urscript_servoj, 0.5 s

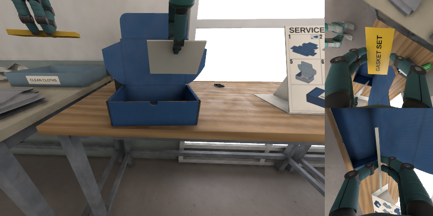R joints 109 47 -67 116 62 -96 93, 526 -41 201, 57 -1 -82, 82 -4 57, 0, tips 0 -7 144, 12 9 146, -12 10 146. L joints 107 71 -61 90 -80 104 67, 536 262 237, 0 0 -100, 93 36 0, 51, tips 0 34 145, 12 -34 147, -12 -34 147. Torso joints 415. Base. Head -1 26. Camera 192 -1 196, 90 -1 -44, -2 -100 0
servoj([1.9034, 0.8254, -1.1734, 2.0331, 1.0841, -1.6811, 1.6205]) # right
rq_move(255) # right
set_thumb([0.000, -0.007, 0.144]) # right
set_index([0.012, 0.009, 0.146]) # right
set_middle([-0.012, 0.010, 0.146]) # right
servoj([1.8623, 1.2410, -1.0707, 1.5737, -1.4048, 1.8102, 1.1612]) # left
rq_move(153) # left
set_thumb([0.000, 0.034, 0.145]) # left
set_index([0.012, -0.034, 0.147]) # left
set_middle([-0.012, -0.034, 0.147]) # left
set_torso([0.415])
set_base([0.000, 0.000, 0.0000])
set_head([-0.0165, 0.4515])

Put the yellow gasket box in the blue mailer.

servoj([1.9431, 0.6567, -1.2457, 1.9024, 0.9825, -1.6555, 1.6347]) # right
set_thumb([0.000, 0.004, 0.138]) # right
set_index([0.012, -0.002, 0.140]) # right
set_middle([-0.012, 0.000, 0.141]) # right
servoj([1.8612, 1.2414, -1.0707, 1.5742, -1.4043, 1.8090, 1.1611]) # left
rq_move(182) # left
set_thumb([0.000, 0.027, 0.144]) # left
set_index([0.012, -0.029, 0.146]) # left
set_middle([-0.012, -0.029, 0.145]) # left
set_base([0.000, 0.000, -0.0001])
